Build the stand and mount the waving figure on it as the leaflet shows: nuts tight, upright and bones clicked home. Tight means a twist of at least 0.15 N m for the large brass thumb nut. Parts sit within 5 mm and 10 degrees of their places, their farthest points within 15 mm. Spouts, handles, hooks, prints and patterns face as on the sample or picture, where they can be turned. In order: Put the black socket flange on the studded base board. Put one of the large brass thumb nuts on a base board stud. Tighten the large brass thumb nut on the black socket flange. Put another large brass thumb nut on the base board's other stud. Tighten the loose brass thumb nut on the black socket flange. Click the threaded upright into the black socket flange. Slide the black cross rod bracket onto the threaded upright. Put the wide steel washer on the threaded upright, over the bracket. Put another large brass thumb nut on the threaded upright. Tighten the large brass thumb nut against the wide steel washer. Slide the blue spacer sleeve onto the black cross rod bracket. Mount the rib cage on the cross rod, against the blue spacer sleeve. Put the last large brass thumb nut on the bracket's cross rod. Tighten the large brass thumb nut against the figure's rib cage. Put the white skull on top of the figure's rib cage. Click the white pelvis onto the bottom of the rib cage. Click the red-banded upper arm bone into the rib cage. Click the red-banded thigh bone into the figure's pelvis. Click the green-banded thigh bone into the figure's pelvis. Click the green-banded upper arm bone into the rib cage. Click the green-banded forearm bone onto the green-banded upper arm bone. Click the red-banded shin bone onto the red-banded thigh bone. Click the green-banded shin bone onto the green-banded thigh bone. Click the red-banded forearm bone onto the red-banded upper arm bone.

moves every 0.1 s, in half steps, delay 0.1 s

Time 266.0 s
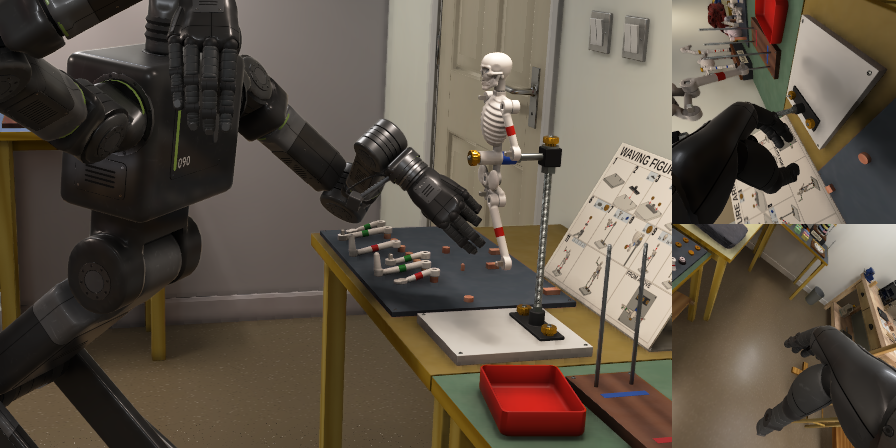C514 R465545550500600500510500401096t515488623i521606624m504606625r487607622l472604602e393533566 L556622705564570532470485594028t515475624i524432625m507432625r490460566l479461559e503615782

L492516621498504537500
L485514618497504533500
L481514617496504529500
L478512605495504524500e429434579
L476508597496502521500e426486547
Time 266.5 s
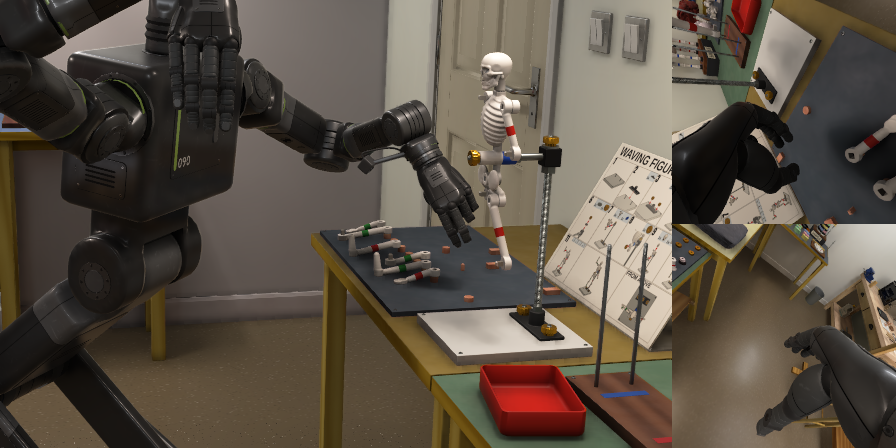C514 R465545550500600500510500401096t515488623i521606624m504606625r487607622l472604602e393533566 L553626735542587528479479596028t515475624i524432625m507432625r490460566l479461559e488595810

L474510596496502519500e425526521
L470512607495502522500e419540512
L467512618493502522500
L463514623493502522500
L461516621492502520500
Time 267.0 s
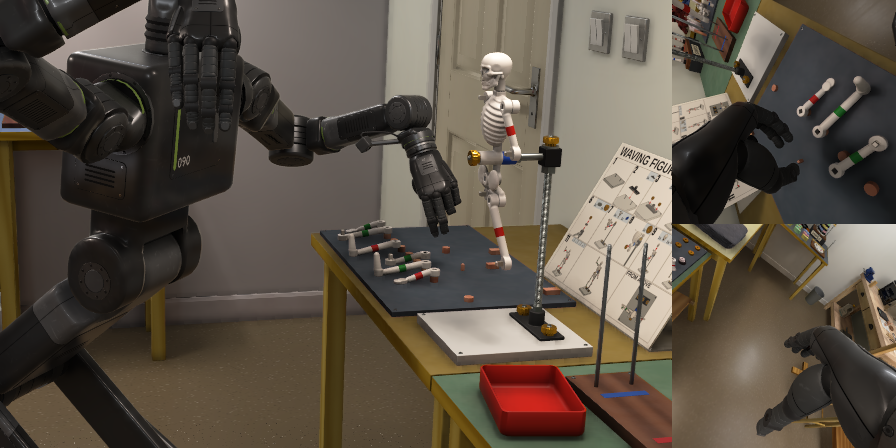C514 R465545550500600500510500401096t515488623i521606624m504606625r487607622l472604602e393533566 L545629762526594521485482597028t515475624i524432625m507432625r490460566l479461559e468603813

L459516622490502521500e444508506
L459516622490502521500
L458516618490502519500
L457516614487502517500
L459516603487502517500e481486508
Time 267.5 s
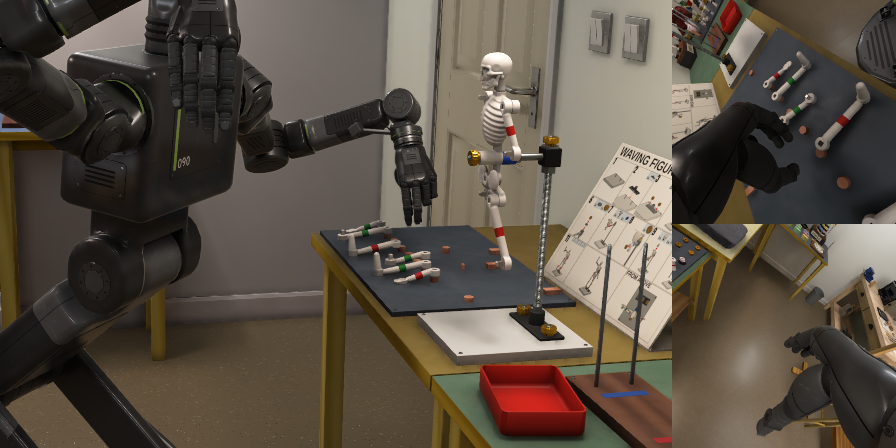C514 R465545550500600500510500401096t515488623i521606624m504606625r487607622l472604602e393533566 L535632790513598512489489599028t515475624i524432625m507432625r490460566l479461559e458604814

L462518590489502517500e487470515
L468516577491502514500e492460520
L476516559492502510500e497470515
L487522534495500507500
L495522513499500504500
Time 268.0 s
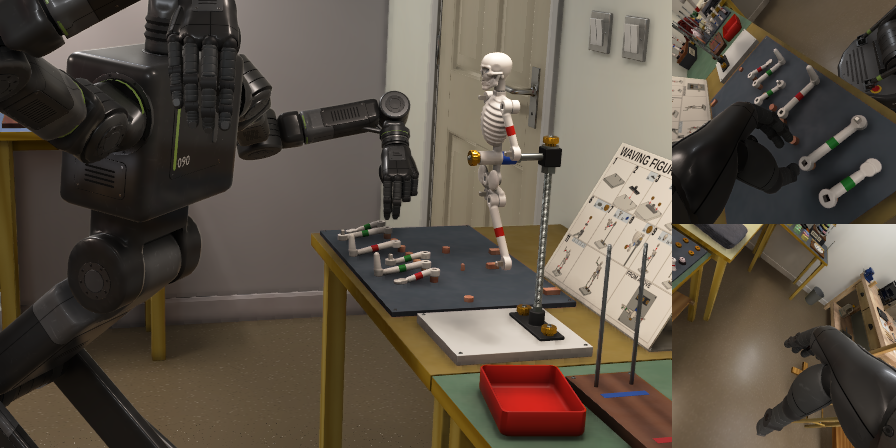C514 R465545550500600500510500401096t515488623i521606624m504606625r487607622l472604602e393533566 L526637813501600501492499600028t515475624i524432625m507432625r490460566l479461559e455597818

hold
hold
hold
hold
hold
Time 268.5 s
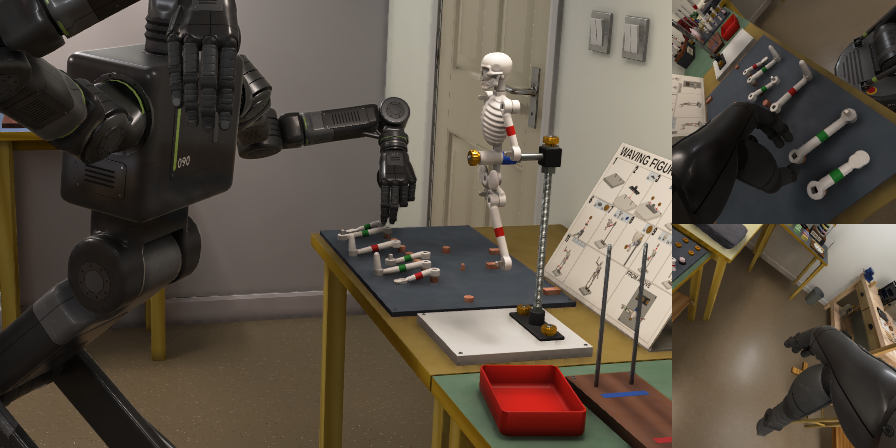C514 R465544550500600500510500401096t515488623i521606624m504606625r487607622l472604602e393533566 L526639814500600501492499600028t515475624i524432625m507432625r490460566l479461559e455598818

L503500495
hold
hold
hold
L502510498
L502522498t500499500i500501500m500501500
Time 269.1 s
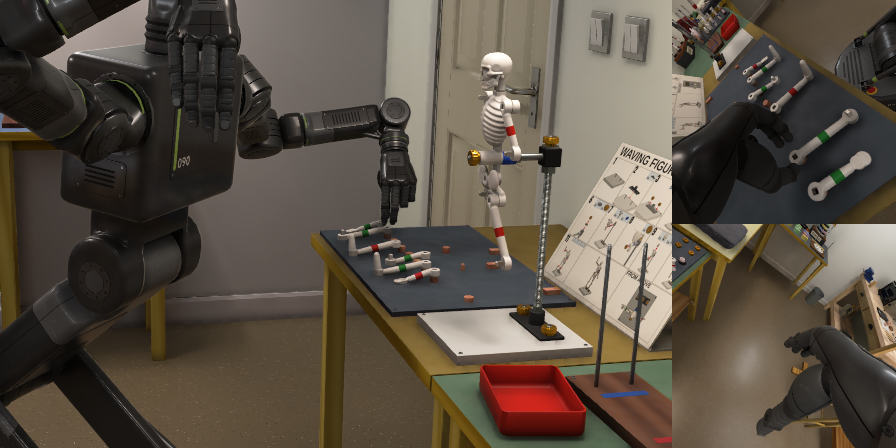C514 R465544550500600500510500401096t515488623i521606624m504606625r487607622l472604602e393533566 L526640813500600501492499600028t515475624i524432625m507432625r490460566l479461559e456598818

L500528500t500496500i499502500m500502500r500500499
L500524500t500499500i500501500m500501500r499500500
L500514498t500496500i499502500m500502500r500500499
Lt500501500i500500501m500500501r500500501
Li500499500
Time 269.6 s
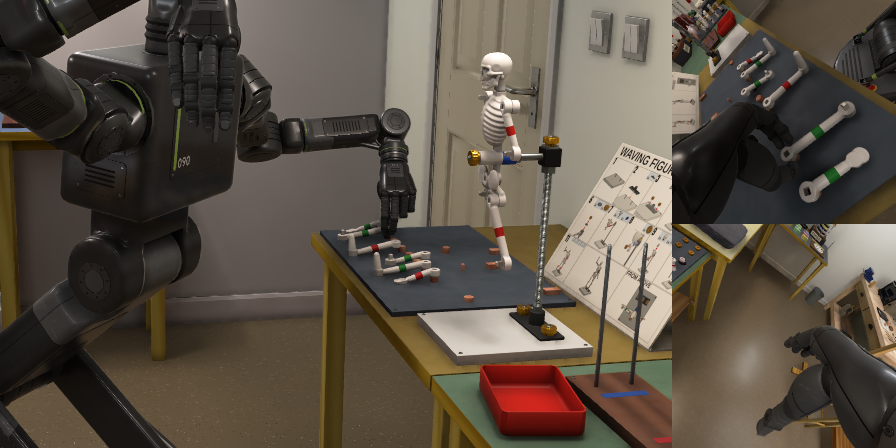C514 R465544550500600500510500401096t515488623i521606624m504606625r487607622l472604602e393533566 L526645813500600501492499600025t515473624i524433626m507433626r490460566l479461559e455599817

Lt500499500i500502500m500502500
Lt500496501i500506500m500506500
Lt500496500i500505500
Lt500496500i500506500m500506500
Lt500499500i500506500m500506500
Li500501499m500502499r500500499
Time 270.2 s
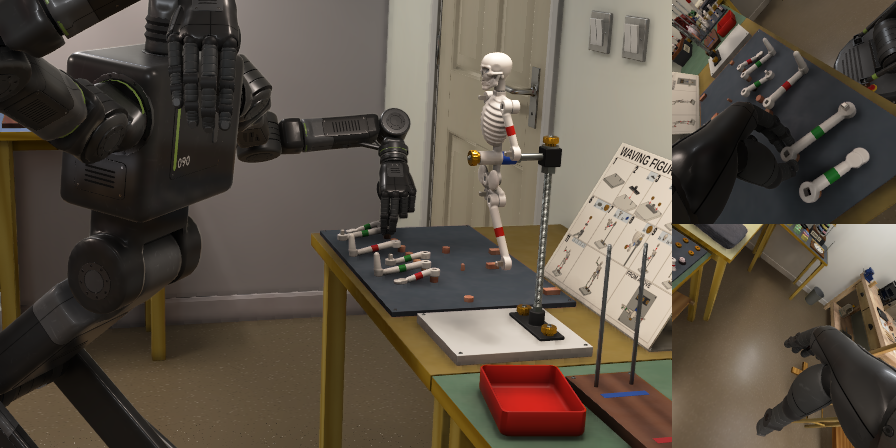C514 R465544550500600500510500401096t515488623i521606624m504606625r487607622l472604602e393533566 L526645813500600501492499600016t515470625i524440626m507440626r490460567l479461559e455599817

Lt501491498i499502499m499503498r500500498l500500499
Lt501483495i499504498m499505497r500500497l500500497
Lt502481493i499507497m499508496r500500497
Lt502483494i499508497r500500497l501499497
Li499510497m500510496r500500497
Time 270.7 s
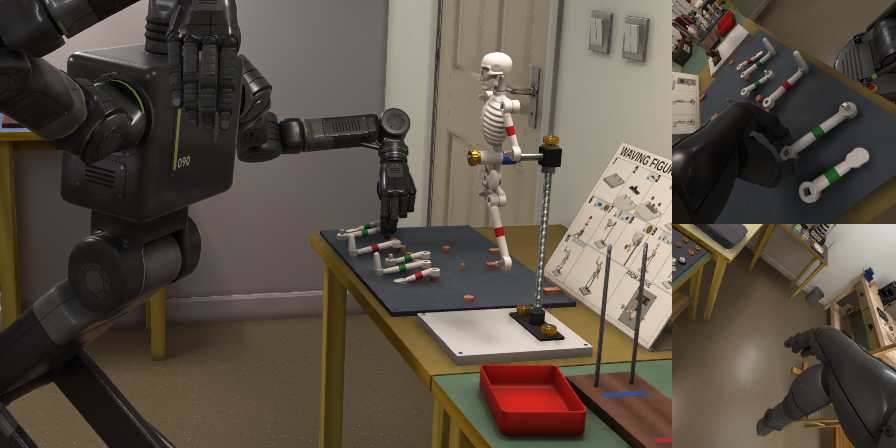C514 R465544550500600500510500401096t515488623i521606624m504606625r487607622l472604602e393533566 L526645813500600501492499600013t515467624i524439625m506440626r490460563l479460556e455599817

Lt501484495r500500497l501499498
Lr500500497l500500498
L502496500
L502478500r500499497l500500498
L502456498
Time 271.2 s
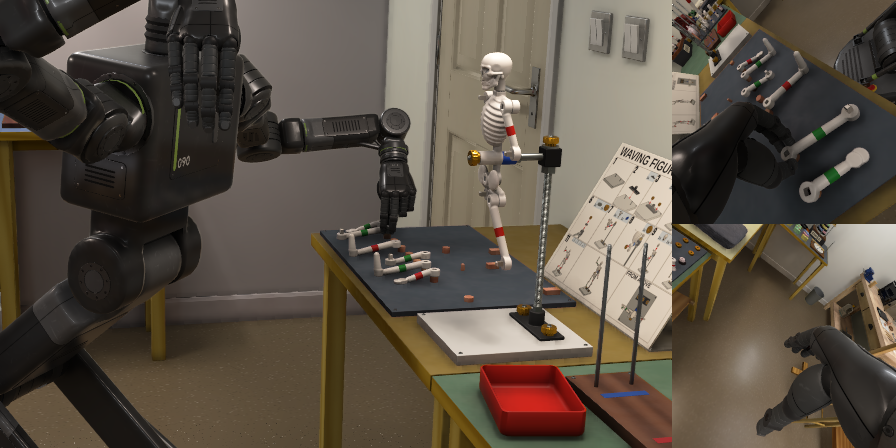C514 R465544550500600500510500401096t515488623i521606624m504606625r487607622l472604602e393533566 L526644814500600501492499600013t515468624i524440625m507440626r490460559l479460553e456599817

L500432498e499468515
L500416498i498508498r500499499l500499499e498454519
L502414498e505460515
L502422498e508476508
L502440498t502483495i499508497r499499499e509486504
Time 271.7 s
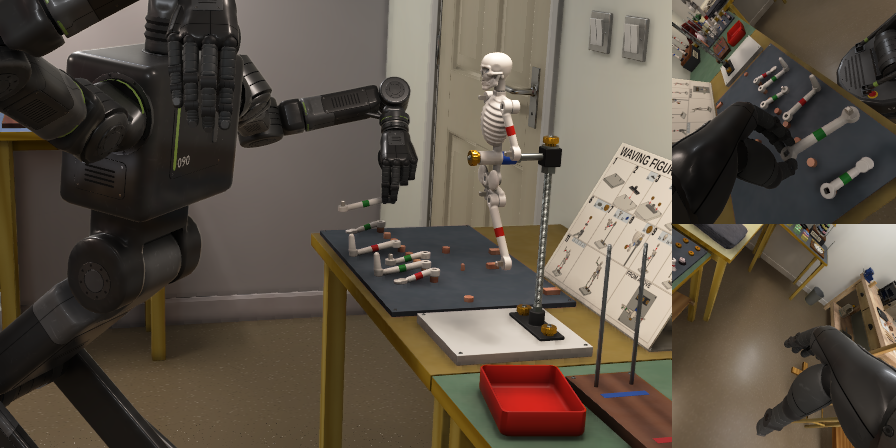C514 R465544550500600500510500401096t515488623i521606624m504606625r487607622l472604602e393533566 L526625813500600501492499600013t515468624i524440626m507440626r490458557l478459551e456591820

L502454498e507490503
L502474498
hold
hold
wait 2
L503498495500502500500
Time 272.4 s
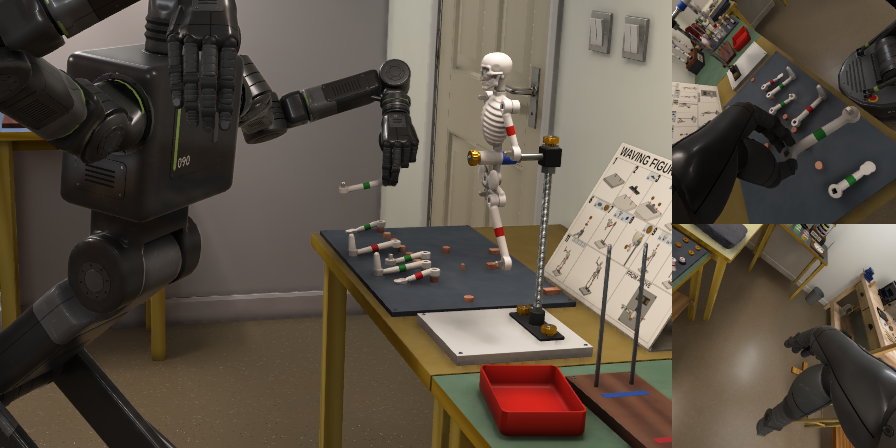C514 R465544550500600500510500401096t515488623i521606624m504606625r487607622l472604602e393533566 L526619813500600501492499600013t515468624i524441626m507440626r490458556l478458551e457590821

L508500490500504500500
L513502483500504500500
L518504478500506500500
L520504471500508500500e522502497
L525504466500512500500e528504496
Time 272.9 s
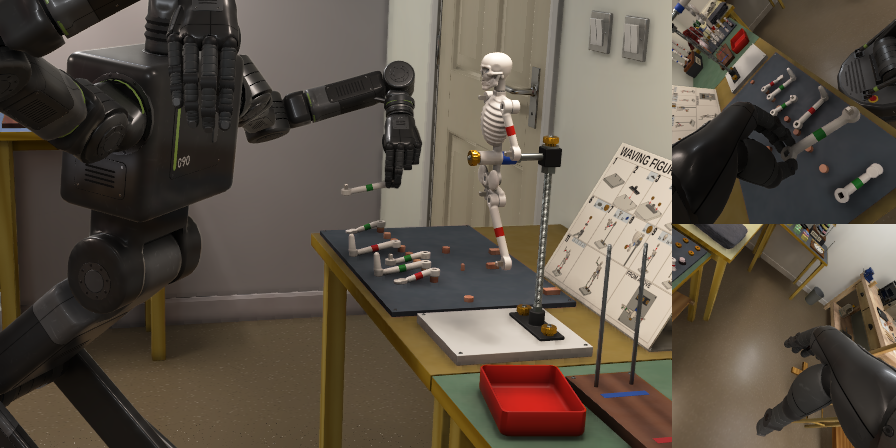C514 R465544550500600500510500401096t515488623i521606624m504606625r487607622l472604602e393533566 L529620810500600501496499600013t515468624i524441626m507440626r490458556l478458551e460589820

L528504461500512500500e530502496
L531502454500514500500e534496497
L532500450500516500500e538492496
L532500448500516500500e539496493
L534498448500516498500e541492493
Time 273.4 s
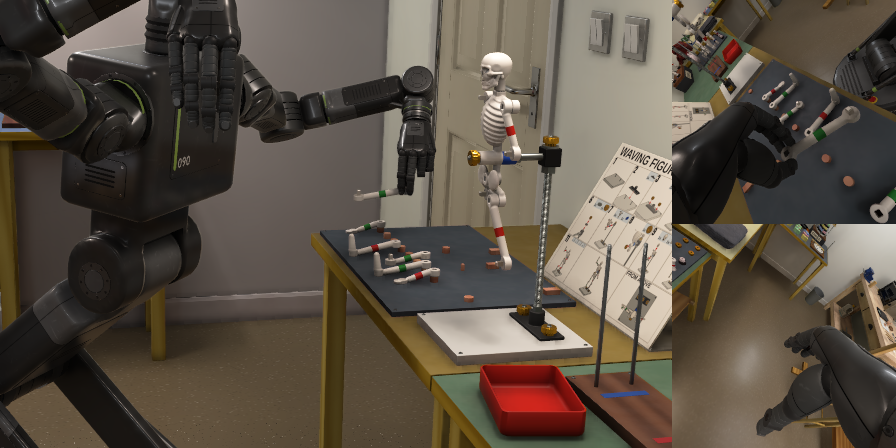C514 R465544550500600500510500401096t515488623i521606624m504606625r487607622l472604602e393533566 L536621799499600501509499600013t515468624i524441626m507440626r490458556l478458551e470589819

L533496446500518498500t503483494i498508497r500499499e543488493
L531494444498518500500e543482493
L527492447498518500500e543480493
L526490449500516500500e541474493
L525490454500516500500e539474491
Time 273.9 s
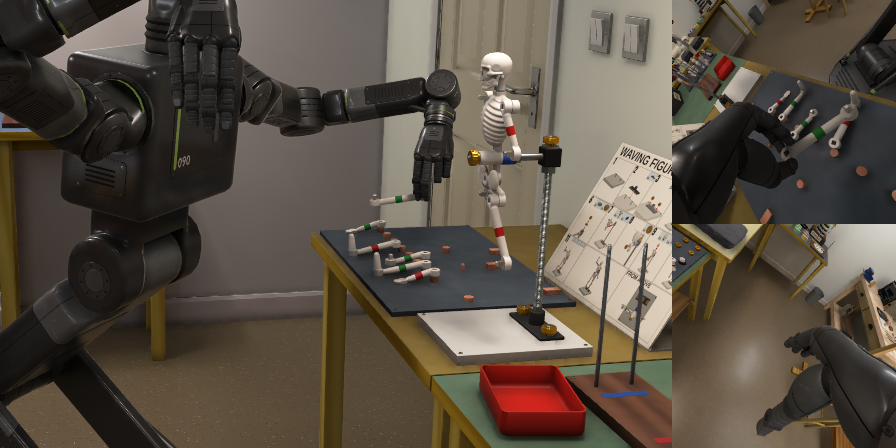C514 R465545550500600500510500401096t515488623i521606624m504606625r487607622l472604602e393533566 L544620785500600501525499597013t516468624i524440626m507440626r490457556l478458551e481583817

L522488458500514498500e535470492
L519486463500514498500e531468493
L516486470500512500500e527464494
L513486477498510500500e523462495
L511488483498508500500e516464497
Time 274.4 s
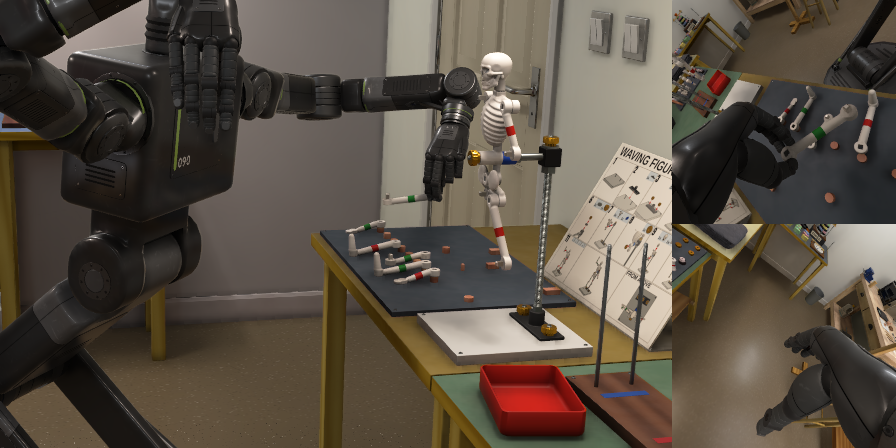C514 R465545550500600500510500401096t515488623i521606624m504606625r487607622l472604602e393533566 L549617775500600501536499593013t516468624i524440626m507440626r490457556l478458551e489574815

L508490488500506500500e513480495
L506490490500504500500e509492496
L505488493500504500500e511504494
L506484499500504500500e509512494
L504476509e507500496
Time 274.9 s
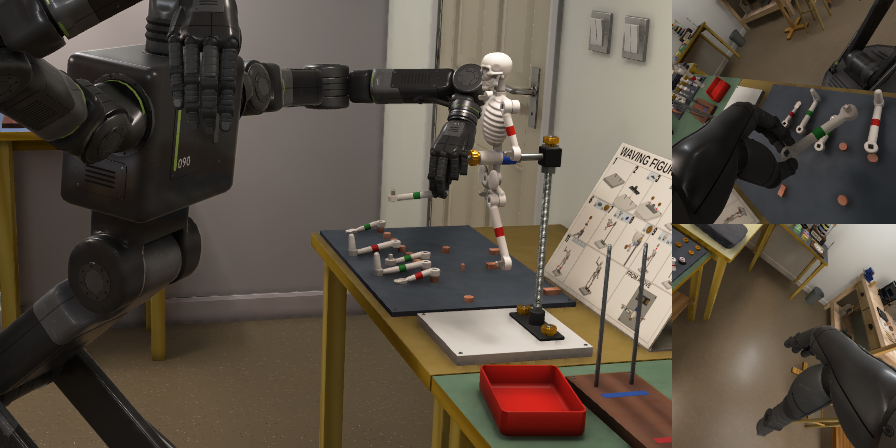C514 R465545550500600500510500401096t515488623i521606624m504606625r487607622l472604602e393533566 L550615773500600501541499591013t516468624i524440626m507440626r490457556l478458551e492572814

L498480521500500500500e497468505
L496480529500496500500e488440511
Re504504499 L493486534500492500500e482436512
L492488537500490500500e476448511
L488486539500488500500e472452510
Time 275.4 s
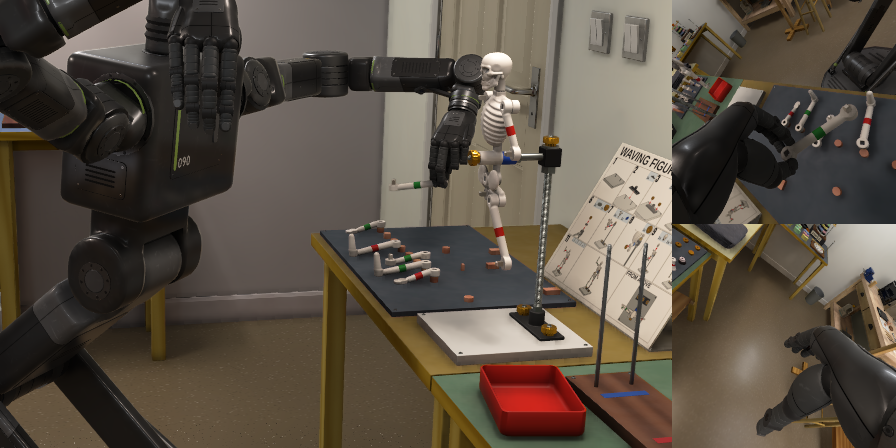C514 R465545550500600500510500401096t515488623i521606624m504606625r487607622l472604602e393533566 L550610779500600501538499592013t516468624i524440626m507440626r490457556l478458551e489560816

L483492545500488500500e470462511
L480494547500486500500e464468512
L478494548500486500500e464474512
L474502549500484502500e461480511
L471504547502484502500e459484511
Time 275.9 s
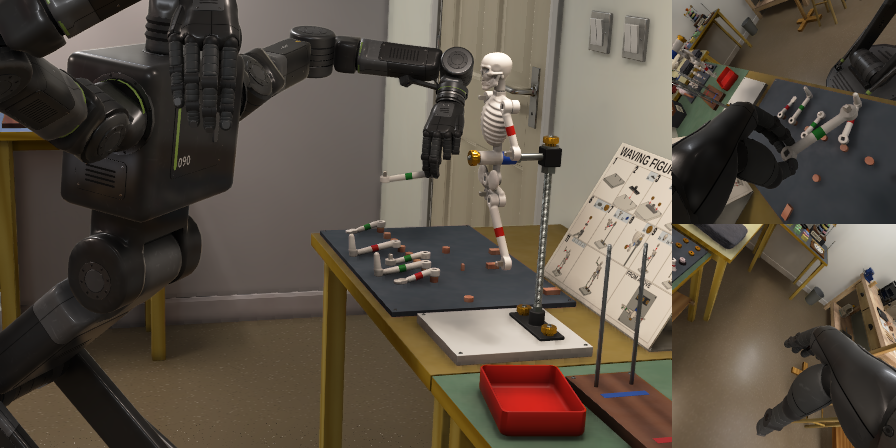C514 R465544550500600500510500401096t515488623i521606624m504606625r487607622l472604602e393533566 L546609791500600500527500596013t516468624i524440626m507440626r490457556l478458551e480552819

L470506548502482500500e455488512
L469506544500482500500e455492512
L466510542500482500500e455494510
L467512538500484500500t501483495e459498509
L467514534500484502500e461504509
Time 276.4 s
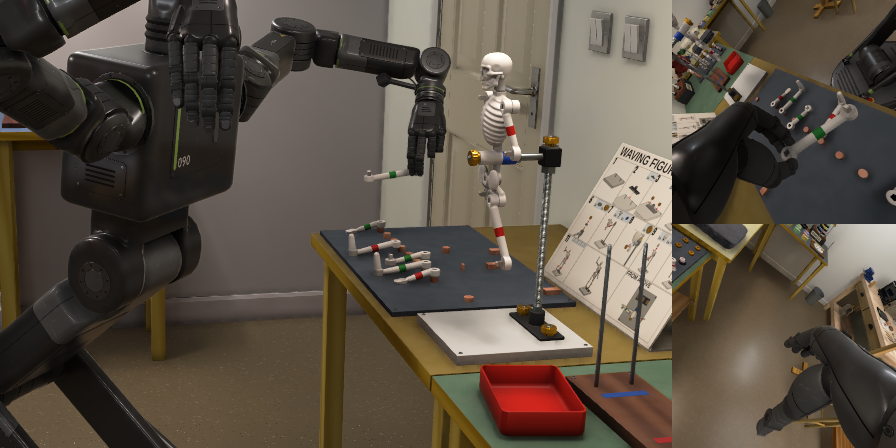C514 R465545550500600500510500401096t515488623i521606624m504606625r487607622l472604602e393534566 L538611804500600501511499599013t516468624i524440626m507440626r490457556l478458551e469550822

L470514529500484500500e463504508
L471516525500486500500e462504506
L472518521500488500500e468506505
L475516516502490500500e472506504
L478514513502490502500e472504502
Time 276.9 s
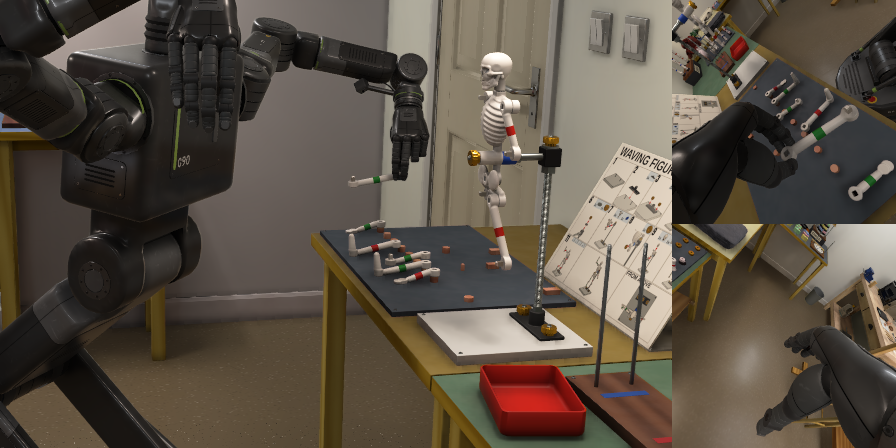C514 R465545550500600500510500401096t515488623i521606624m504606625r487607622l472604602e393533566 L530616811500600500498500600013t515468624i524440625m507440626r490457556l478458551e459552824

L482512510500492500500e478504503
L487510507500494500500e484504501
L493504504500496500500
L496502501
hold
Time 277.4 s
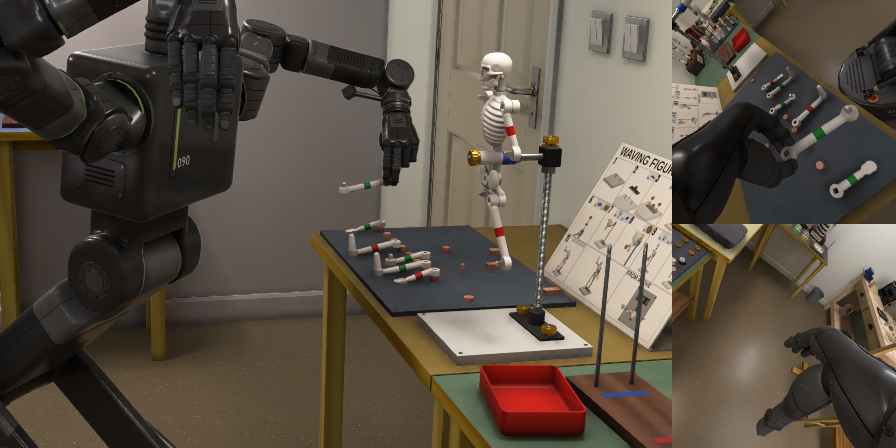C514 R465544550500600500510500401096t515488623i521606624m504606625r487607622l472604602e393533566 L526619813500600501492499600013t515468624i524440625m507440626r490457556l478458551e456552824

L502498498
hold
hold
L506496480502500500500
L514494460505502497500
L525494435508504492500
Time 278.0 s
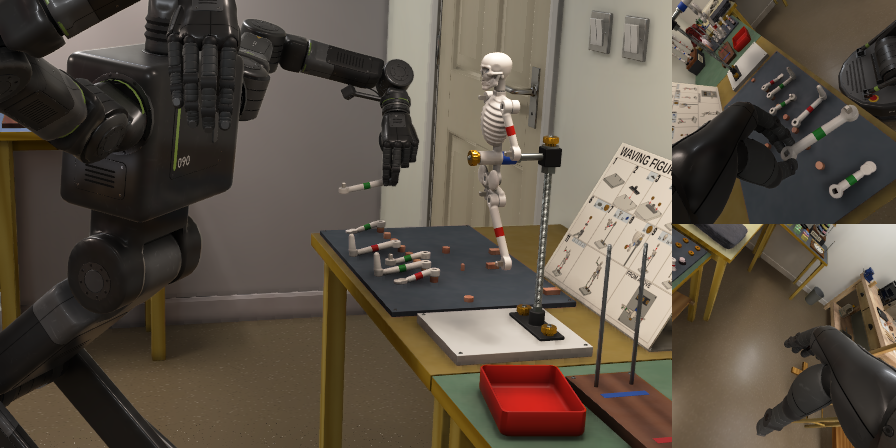C514 R465544551500600500510500401096t515488623i521606624m504606625r487607622l472604602e393533566 L527619811500600501493499600013t515468624i524440625m507440626r490457556l478458551e456552824

L533494415512504487500
L538494393513504485500
L541492380515504484500
L542492376515506482500
L542492372514506481500
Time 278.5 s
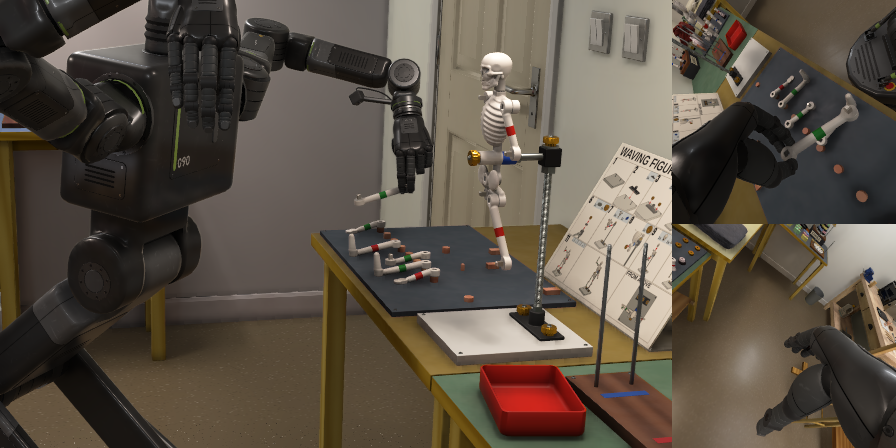C514 R465544550500600500510500401096t515488623i521606624m504606625r487607622l472604602e393533566 L536617787512598513496488599013t515468624i524440625m507440626r490457556l478458551e461552823

L538494373514506481500
L538494373514506479500
L536494373513504477500
L533494372513504477500
L531496372513504477500
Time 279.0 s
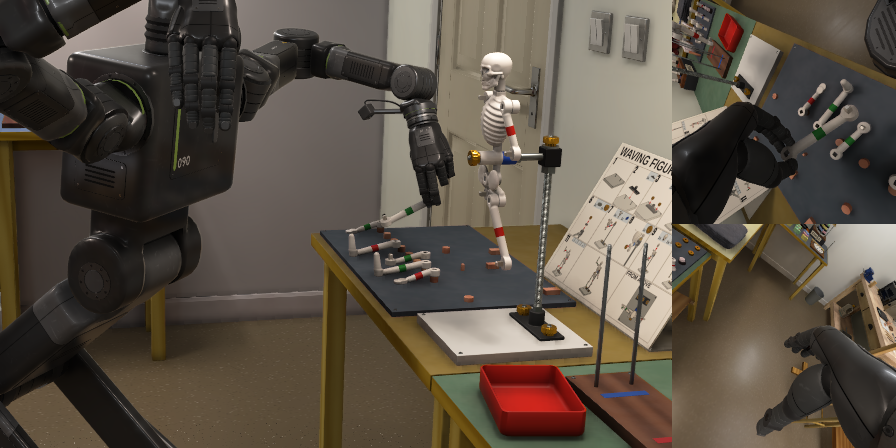C514 R465545550500600500510500401096t515488623i521606624m504606625r487607622l472604602e393533566 L545616757530593523497476597013t515468624i524440625m507440626r490457556l478458551e477557821

L529496373515504474500
L526496376514504472500e613562428
L521494372512504469500
L515492372511504467500
L507494376511504465500
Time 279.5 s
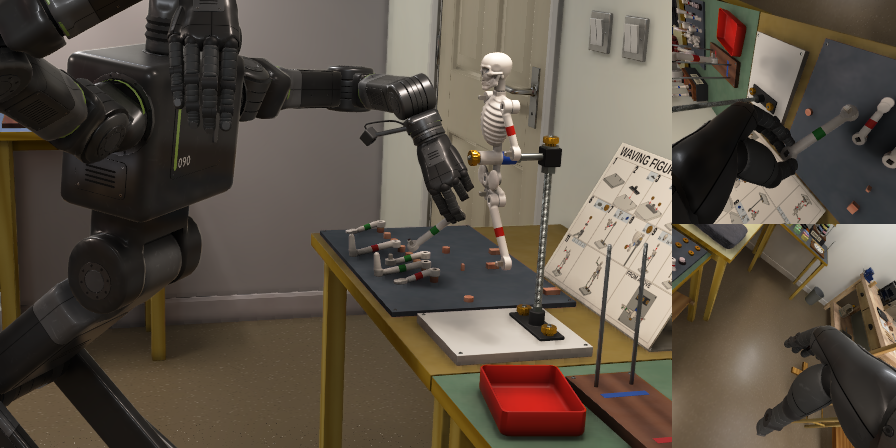C514 R465545550500600500510500401096t515488623i521606624m504606625r487607622l472604602e393533566 L553614721553578533494465593013t515468624i524440625m507440626r490457556l478458551e511575799

L498492378509506459500
L488488382509506455500
L480482392506508452500e552532382
L476476399501508451500e539524387
L472466410497510447500e527520400
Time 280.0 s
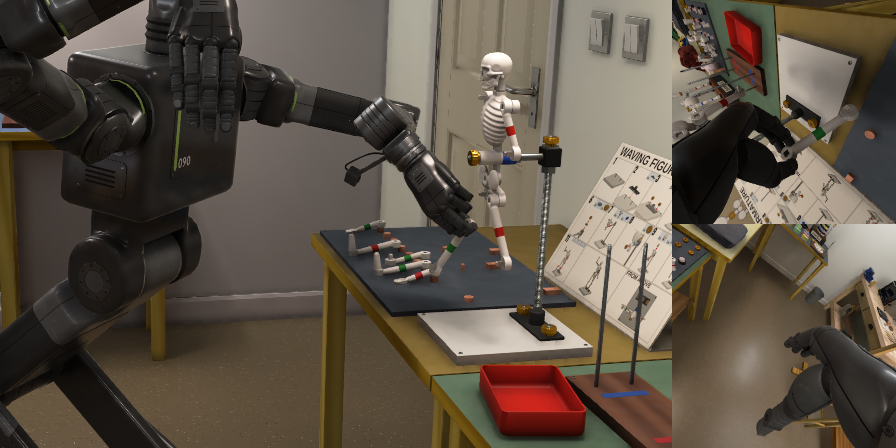C514 R465545550500600500510500401096t515488623i521606624m504606625r487607622l472604602e393533566 L552611690580550534484462591013t515468624i524440625m507440626r490457556l478458551e527586768

L473460422495510448500
L477456440495510448500
L485454458494510452500
L490456474493510461500
L497464484493508469500
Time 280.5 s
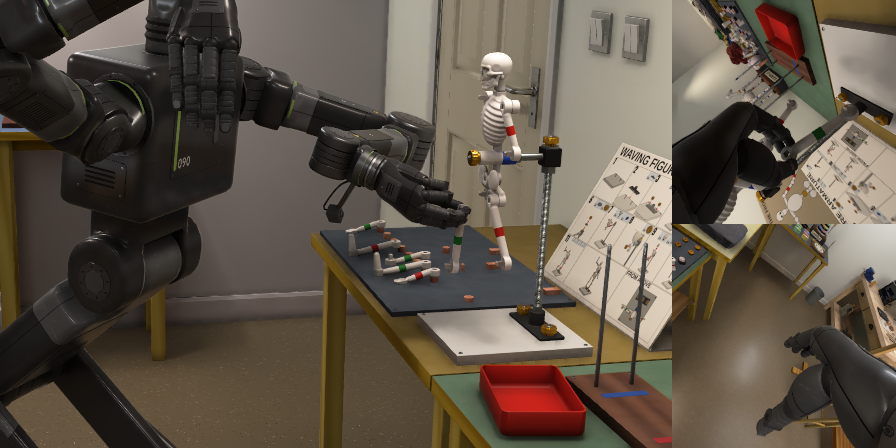C514 R465545550500600500510500401096t515488623i521606624m504606625r487607622l472604602e393533566 L547599673596512525478476595013t515468624i524440625m507440626r490457556l478458551e530588752

L509476496496504480500
L521488504498502490500
L518494506
L507498505500500498500
hold
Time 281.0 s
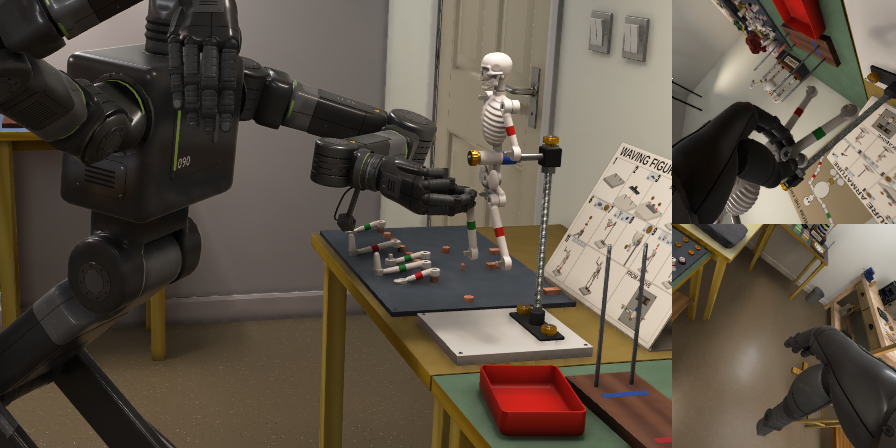C514 R465545550500600500510500401096t515488623i521606624m504606625r487607622l472604602e393533566 L550594672597501522478481596013t515468624i524440625m507440626r490457556l478458551e530587753

hold
hold
hold
L499498504
L497498507
hold
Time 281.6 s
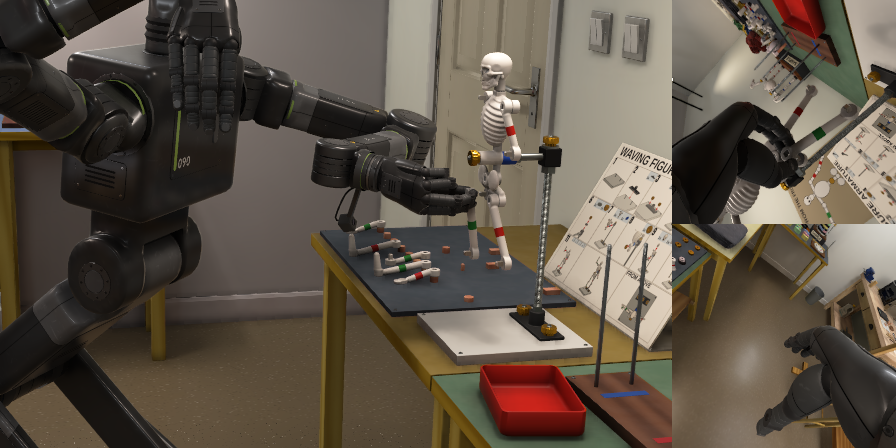C514 R465545550500600500510500401096t515488623i521606624m504606625r487607622l472604602e393533566 L550594672597500522478481596013t515468624i524440625m507440626r490457556l478458551e530587754

hold
hold
L501498504
L503496503498500502500
L507496505
L509496504498500502500
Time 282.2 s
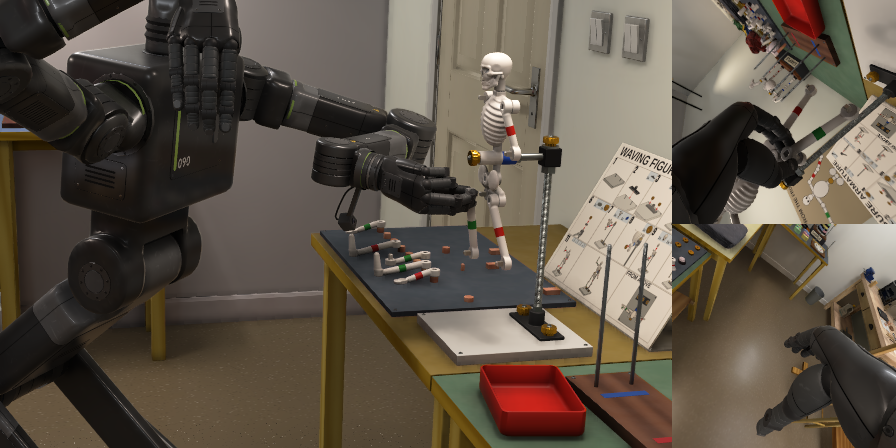C514 R465545550500600500510500401096t515488623i521606624m504606625r487607622l472604602e393533566 L550594672597501522478481596013t515468624i524440625m507440626r490457556l478458551e530587754

L510498506
L510498506e502490508
L510498506
L509498504
L509498504
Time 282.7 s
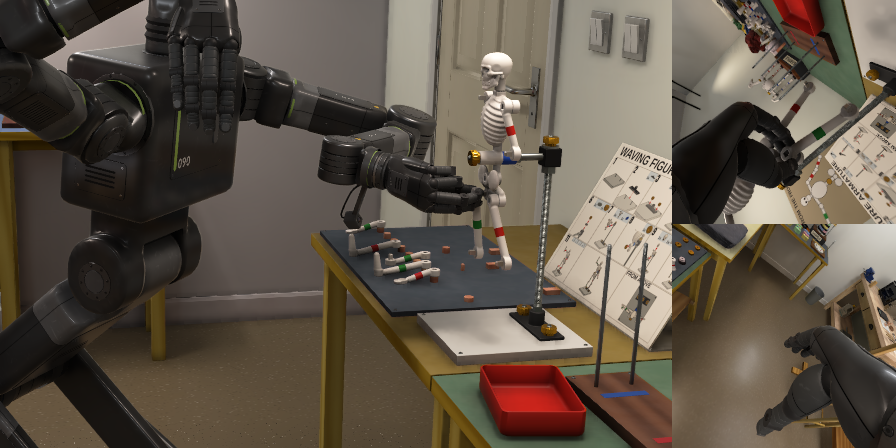C514 R465545550500600500510500401096t515488623i521606624m504606625r487607622l472604602e393533566 L553594673597502522478481596013t515468624i524440625m507440626r490457556l478458551e530585756

hold
L501498504
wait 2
L501498504t502480493i498510496m499511495
L503498503500502498500t502477491i498511496m499512494
L509498504t502476491i498512496m499513494
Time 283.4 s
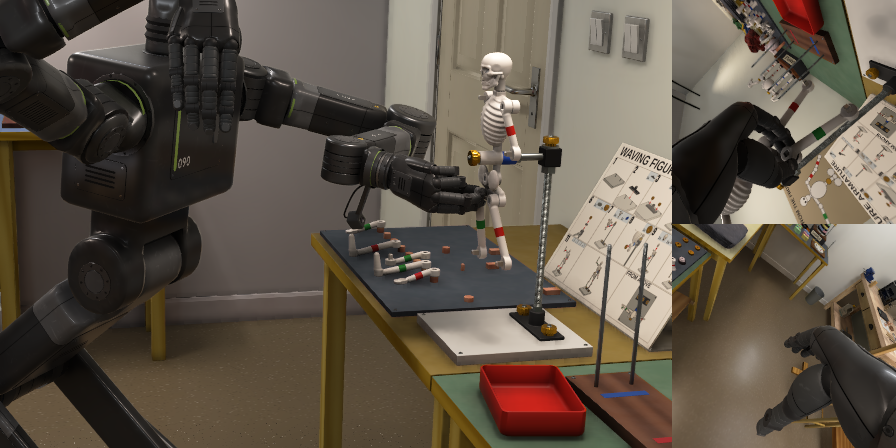C514 R465545550500600500510500401096t515488623i521606624m504606625r487607622l472604602e393533566 L554594673597502522478482596013t515468624i523440625m507440626r490457556l478458551e530585757

L514498507
L516498509
L523498509
hold
hold
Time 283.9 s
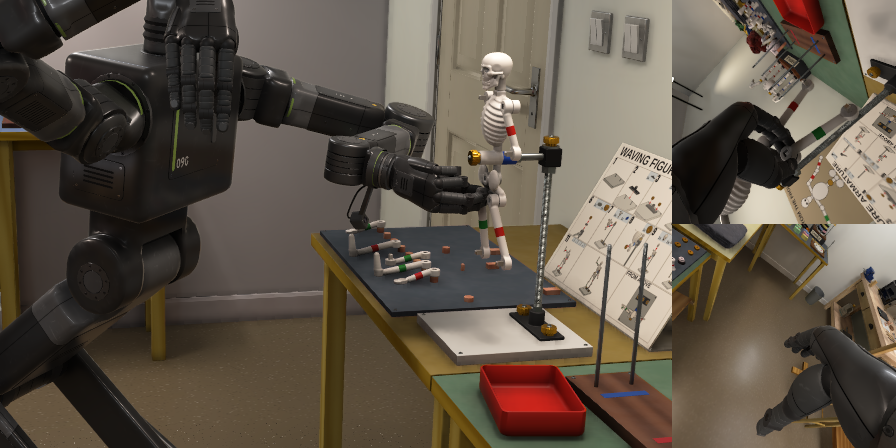C514 R464545550500600500510500401096t515488623i521606624m504606625r487607622l472604602e393533566 L555594673598501521480482596012t515468624i523441625m507441625r490457556l478458551e530585759

hold
hold
hold
L505498505
L494498501
L492498500
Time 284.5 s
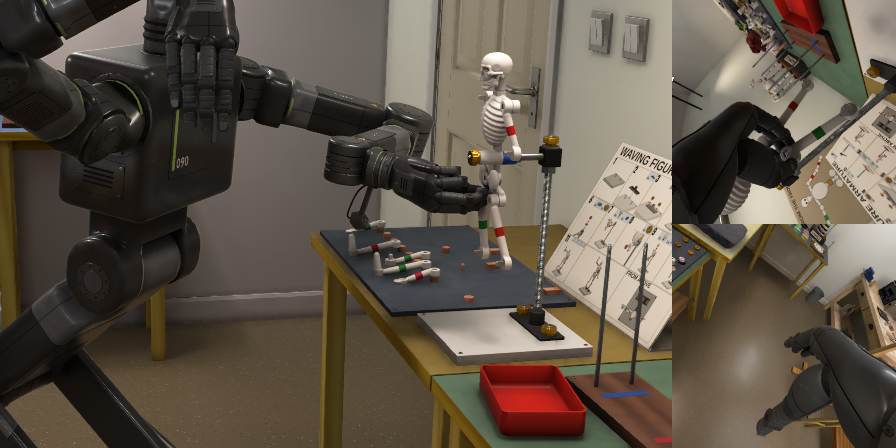C514 R465545550500600500510500401096t515488623i521606624m504606625r487607622l472604602e393533566 L554594673598501521479482596012t515468624i523440626m507440626r490457556l478458551e530585758

hold
hold
hold
Lt501488496i499506498m499506497
Lt500501500i500501500m500501500
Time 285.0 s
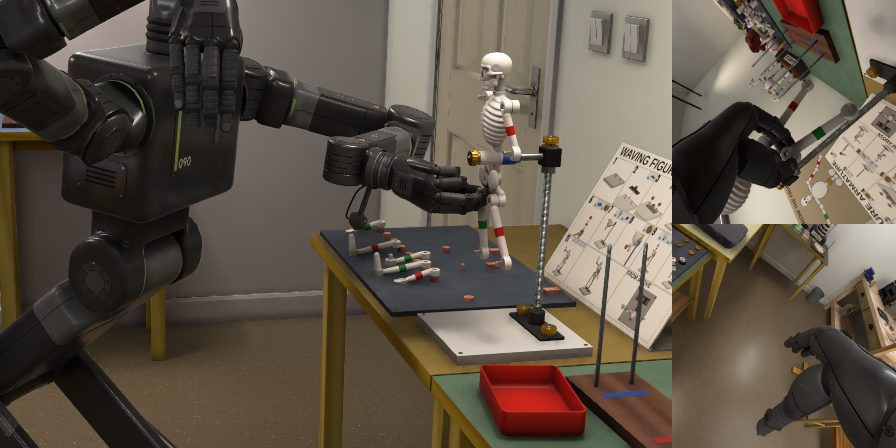C514 R465545550500600500510500401096t515488623i521606624m504606625r487607622l472604602e393533566 L554594673598501522479482596013t515468624i523440626m506440626r490457556l478458551e530586758

Li500499500m500499500
Lt500501500i500499500m500499500
Lt500501500i500498500m500498500
Lt500502500i500497500m500498500
Lt500503500i500497500m500497500
Lt500502500i500497500m500497500r500501502l500501502
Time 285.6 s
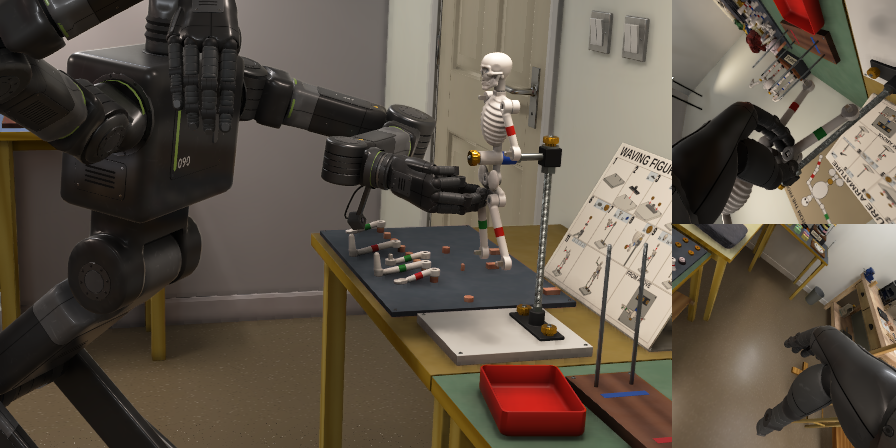C514 R465545550500600500510500401096t515488623i521606624m504606625r487607622l472604602e393533566 L554594673598501522479482596019t515471624i524436626m507437626r490457556l478458551e530586757

Lm500498499r500502504
Lt500499500r500501503l501502505
L492498500t500502500i500497499m500497499r500501506l500501503
L475500497498498502500l500500502
L468506495501496512500i500498500r500500504l500500502
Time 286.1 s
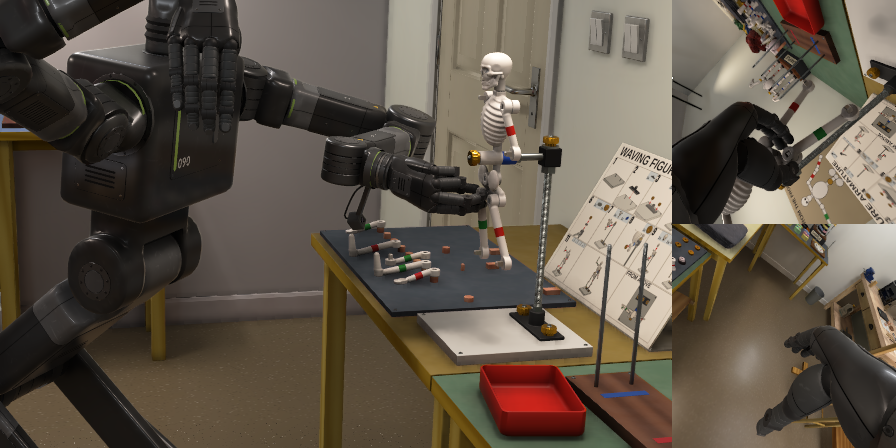C514 R465545550500600500510500401096t515488623i521606624m504606625r487607622l472604602e393533566 L553594673598501522479482596025t515473624i524433625m507433625r490459562l478460556e530586756

L472516494502494528500t500501500r500500502
L482528500501492541500t500501500r500500502l501500502e501502477
L483538508501488551500
L486542521500488555500l501500502
L485544536498488558500
